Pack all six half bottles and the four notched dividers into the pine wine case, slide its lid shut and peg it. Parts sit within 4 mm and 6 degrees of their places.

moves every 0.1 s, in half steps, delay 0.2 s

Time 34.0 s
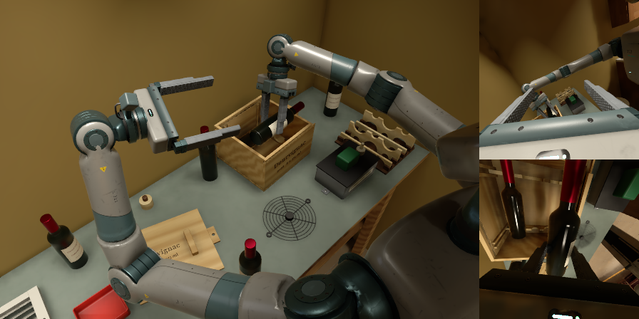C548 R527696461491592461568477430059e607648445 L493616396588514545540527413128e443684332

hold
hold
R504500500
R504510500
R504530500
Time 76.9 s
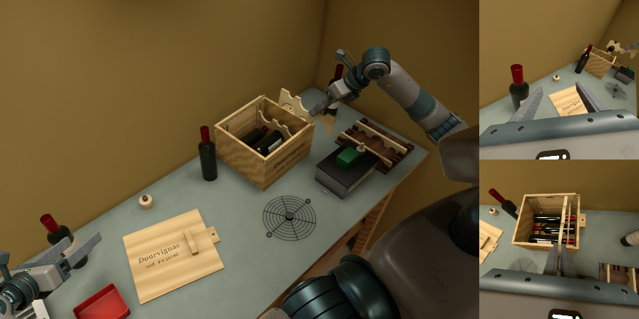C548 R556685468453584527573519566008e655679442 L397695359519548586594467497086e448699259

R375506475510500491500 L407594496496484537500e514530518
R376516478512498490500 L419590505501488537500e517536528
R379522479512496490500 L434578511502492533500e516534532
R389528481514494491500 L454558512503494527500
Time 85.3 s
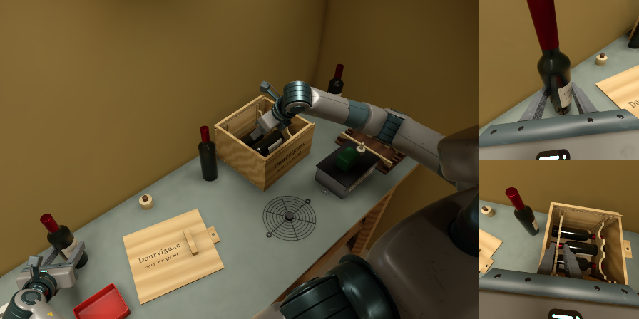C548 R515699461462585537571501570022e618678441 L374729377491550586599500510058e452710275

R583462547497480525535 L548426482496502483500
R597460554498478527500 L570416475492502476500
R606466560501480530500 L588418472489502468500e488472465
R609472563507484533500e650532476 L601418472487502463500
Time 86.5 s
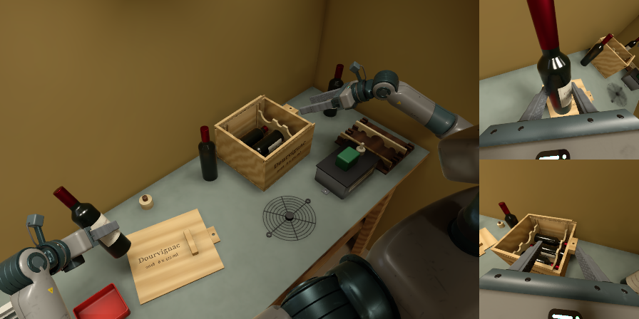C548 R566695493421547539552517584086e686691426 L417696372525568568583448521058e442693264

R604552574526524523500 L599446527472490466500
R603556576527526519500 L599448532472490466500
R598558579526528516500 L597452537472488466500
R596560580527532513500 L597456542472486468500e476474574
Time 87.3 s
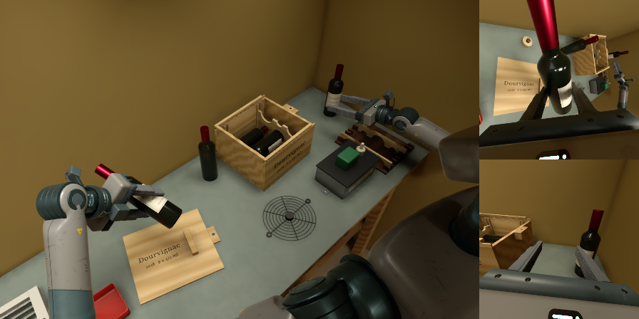C548 R599715521433516573574505567086e697706405 L450682385545576548553434554058e433681283

R555542553515528501500 L596472567470480473500
R536528535511520500500 L595476571469478475500e501486608
R519514518 L596480573469476475500e505482605
R509504505502506501500 L595482577470474478500
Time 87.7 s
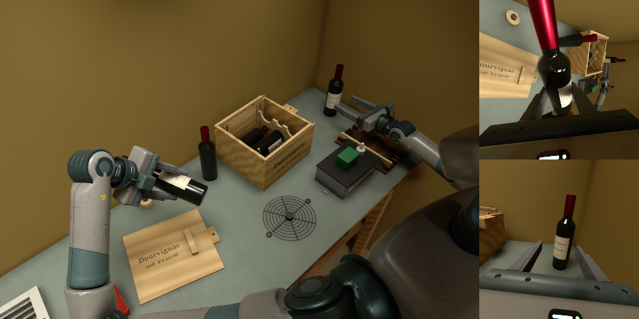C548 R608722529444509582583500556086e689717400 L464679395551576540538438569058e432679301

R504498501 L595486582470474478500
L594490585469472480500
L595496588469470481500
L594498590470470484500
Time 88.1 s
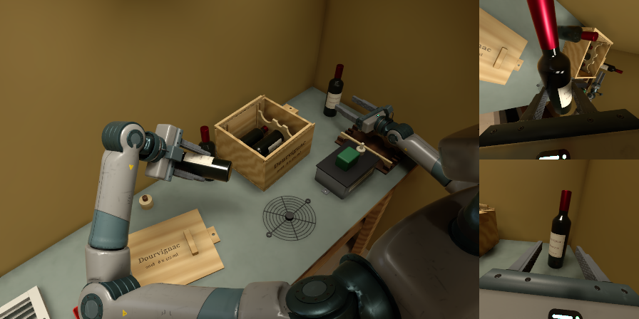C548 R609723530446509584584500554086e686719399 L480678409555576534518450584058e435678320

L596502591472468485500e550502614
R501496496 L593504592471468487500
L593508594473466487500
L592510595472466489500
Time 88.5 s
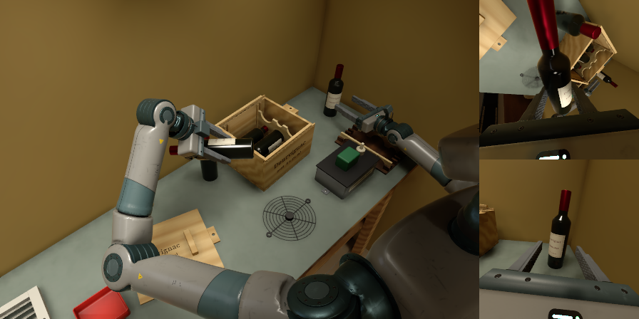C548 R609723530446509584584500554086e686720399 L496679426556577530497466594058e443677339

L590516595474464490500
L590518595473464492500
L586522593475462493500
L586522593474462494500
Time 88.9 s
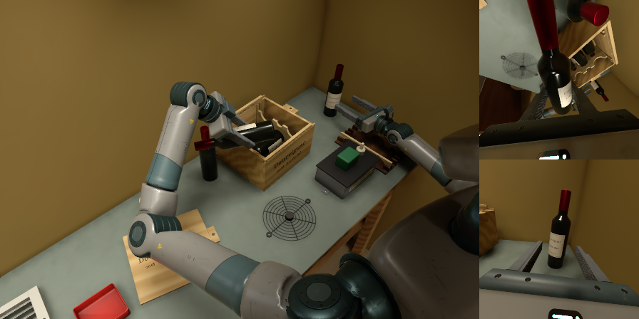C548 R609723530446509584584500554086e686720399 L512682442555579528476483596058e454676356

L584526593474462494500e587492585
L585528591475462497500
L583530590475460497500
L582530587477460500500e603486576
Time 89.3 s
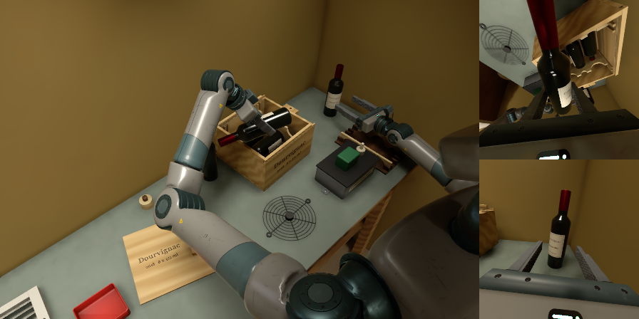C548 R609723530446509584584500554086e686720399 L527687459552581527455499589058e468674370

L575530578479462498500
L565528566481468499500
L546520548487476499500
L528510532491482501500
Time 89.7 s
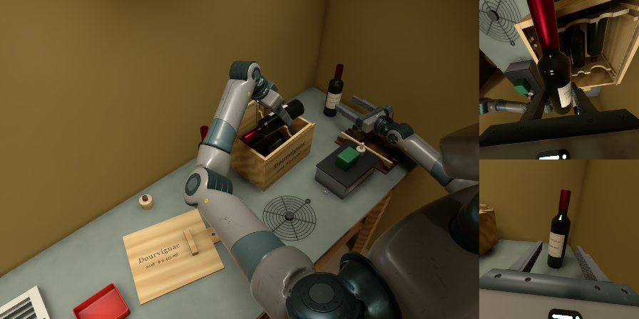C548 R609723531446509584584500554086e686720399 L540693474546585526437511577058e484672382

L514502514
L503498503
hold
hold
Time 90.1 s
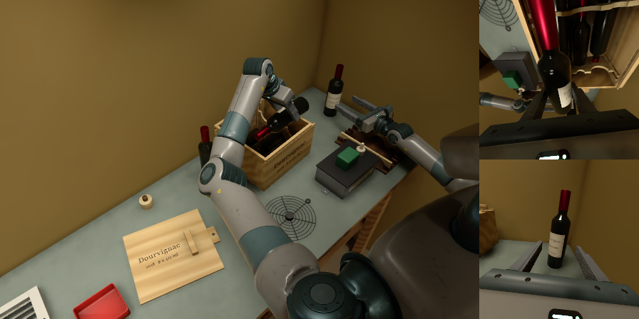C548 R609723530446509584584500554086e686720399 L544696478544586526431513571058e489670385

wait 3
R498496495
R496494494 L496494494
hold
hold
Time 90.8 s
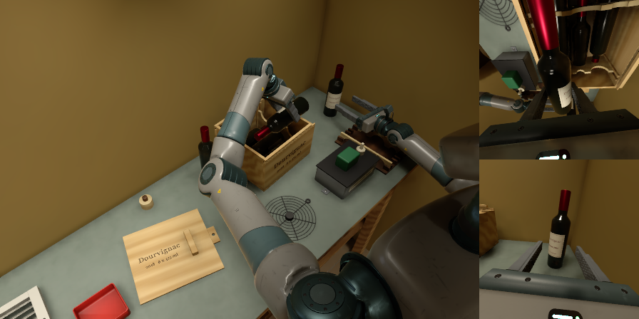C548 R609723530446509584584500554086e686720399 L544696478544586526431513571058e489670385

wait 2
L498496495
L497500492
L497512492
L495526492
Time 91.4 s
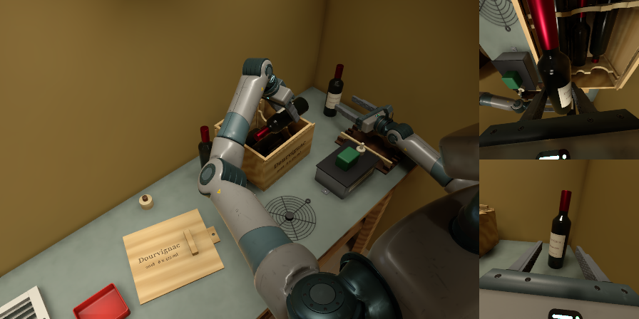C548 R608722530446509584584500554086e686720398 L544696478544586526431513571058e489670385

L496548494
L496564494
L496574494
L496578494
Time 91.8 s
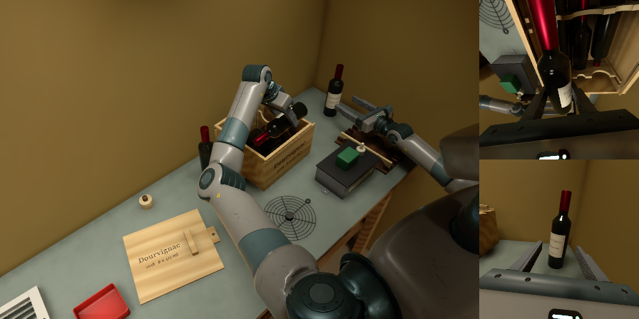C548 R608722530446509584584500554086e686720398 L544704478544586526431514571058e489675383

L498572495
L500564496498500499500
L500546496
L500530496
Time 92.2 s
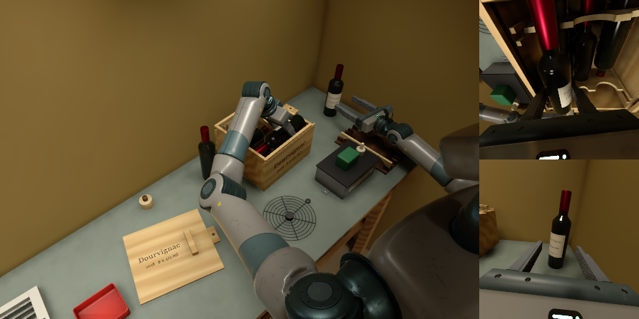C548 R608722530446509584584500554086e686720398 L543718477544586526431514571058e489682381

L499516497
L497508497
hold
hold
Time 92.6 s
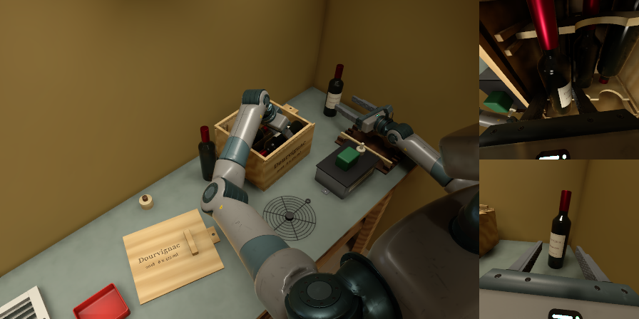C548 R608722530446509584584500554086e686720398 L543723478544586526431514571058e490684380

hold
hold
R495496502 L500496496500500500510
R489496511 L500496496500500500505
R478498528
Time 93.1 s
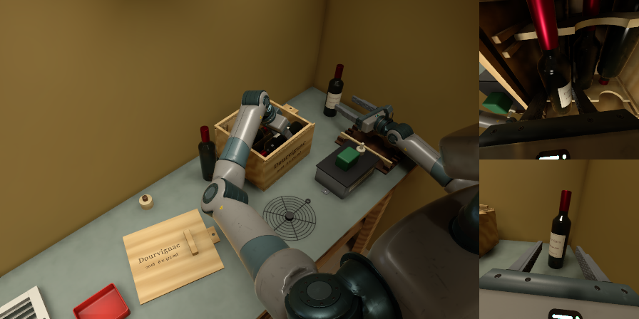C548 R608723530446509584584500554086e686720399 L543723477544586526431514571059e490684380

R469502542 L500500496
R463504552 L499496497
R461504556 L498488499
R466502549 L496476499
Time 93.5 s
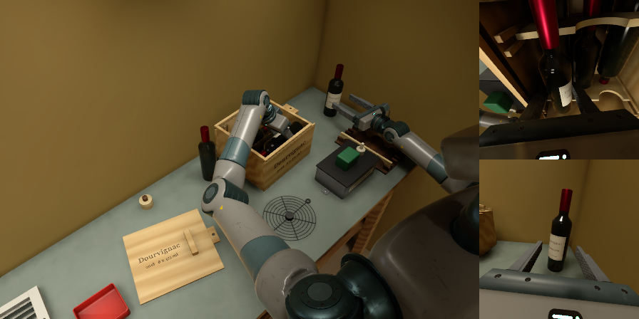C548 R604723537446508584584500554086e681718405 L543723477544586526431514571063e490684380

R472498539 L496462499
R482498525 L496444499
R488496515500500500460 L496428500
R494498504500500500460 L498420499
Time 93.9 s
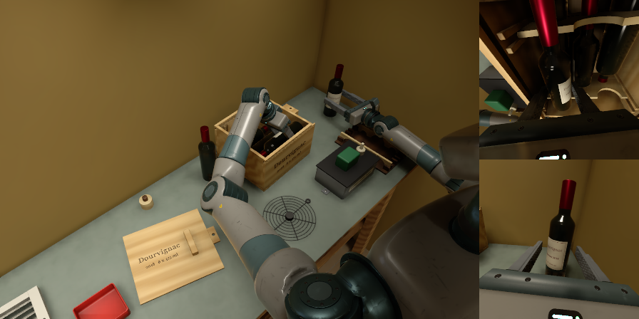C548 R599724545446508584584500554086e676713413 L543718478544586526431514571063e490681381

R498496499500500500460 L499422497
R499498497501500498460 L499436497
R499498497500500500490 L499454497
R499498497500500500490 L499474497
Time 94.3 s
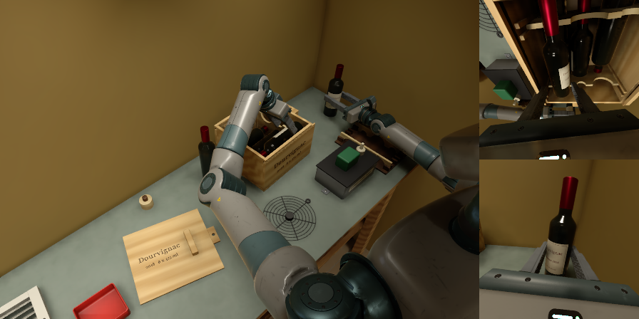C548 R598724546446508584584500554058e675712414 L542706478544586526431514571063e489674383

R499498497498500499490
L499494497
hold
hold
